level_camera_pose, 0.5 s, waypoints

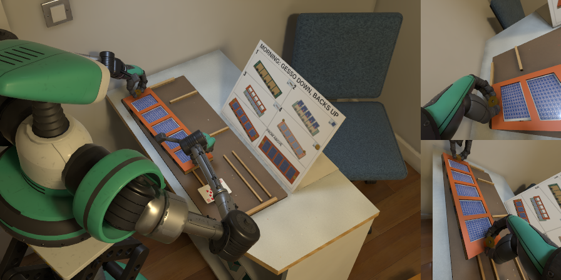R -32 1276 1068, -2 100 1, 21 -1 98, 19, tips 11 29 124, 24 62 125, 7 65 126, -10 43 56, -22 42 51. L -250 1275 1376, 0 100 0, -56 0 -83, 19, tips 20 -30 124, 24 -65 125, 6 -62 125, -10 -43 56, -22 -42 50. Base. Camera 2099, 1 74 67, 100 -1 0
R492819517498600501521499598019t500500500i500500500m500500500r500500500l500500500 L437819594500600500444500417019t500500500i500500500m500500500r500500500l500500500 B500500500

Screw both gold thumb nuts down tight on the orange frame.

R493819516499600498461501592004t504513496i498492497m499491497 L438819593500600500502500400004t496486496i499508498m500506498
